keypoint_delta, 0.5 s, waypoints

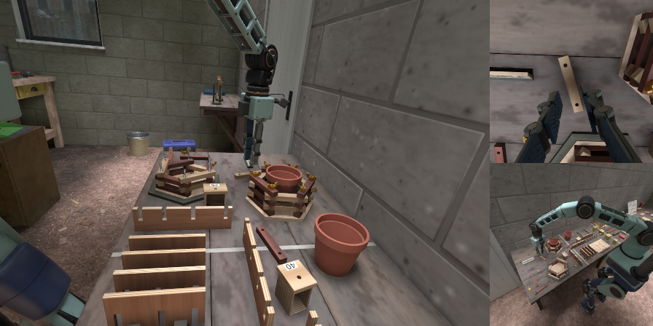R 42 261 699, 0 100 0, 43 0 -90, 30. Base. Camera 334, 3 38 92, 100 -8 0

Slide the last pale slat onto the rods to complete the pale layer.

R499547499502500502502500502 B500500500
